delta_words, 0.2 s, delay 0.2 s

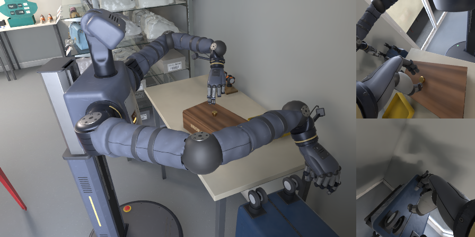R 369 580 524, 0 100 0, 56 0 -83, 30, tips 15 16 124, 15 78 126, 6 44 74, -10 40 66, -22 39 60. L 118 547 1009, 0 100 -2, 19 2 98, 32, tips 15 -24 124, 24 -70 126, 7 -70 125, -10 -41 66, -22 -39 58. Base. Camera 727, -3 53 84, 100 6 0

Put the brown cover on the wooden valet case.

R right 0 open 1t500500500m500500500r500500500l500500500 L left 23 up 49 away 46 tipaway 0 open 1t500500500i500500500m500500500r500500499l500500501 B500500500
